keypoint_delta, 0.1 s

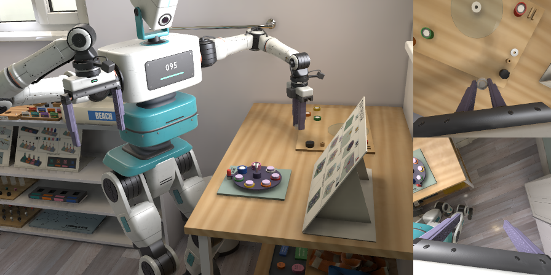R -324 444 1108, 0 100 0, -72 0 -69, 128. L 320 675 1635, 0 100 1, 30 1 -95, 32. Base. Camera 748, -3 40 92, 100 7 0

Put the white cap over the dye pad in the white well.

R500500500 L476500454496499506503500489 B500500500
